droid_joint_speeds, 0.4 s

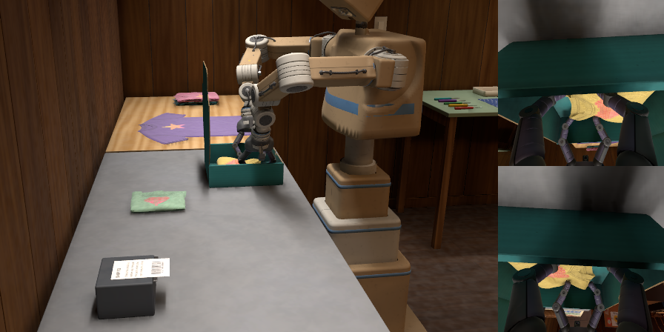R joints 92 28 -110 105 -46 -1 -14, 371 -85 35, 2 42 -91, -100 0 -2, 49, tips 0 -33 146, 0 32 146. L joints 97 17 -118 102 -38 1 -7, 370 40 34, 1 -42 -91, 100 0 2, 46, tips 0 32 146, 0 -30 146. Torso joints 459. Base. Camera 639 1769 628, -13 -94 -32, -99 14 0

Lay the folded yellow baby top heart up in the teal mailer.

[0.00, 0.00, 0.00, -0.01, -0.01, 0.04, 0.01, 0.75, 0.000, 0.010, -0.003, 0.000, -0.011, -0.001, 0.00, 0.00, 0.00, 0.00, -0.01, 0.03, 0.01, 0.74, 0.000, -0.003, 0.000, 0.000, 0.002, 0.002, 0.000, 0.000, 0.000, 0.000]
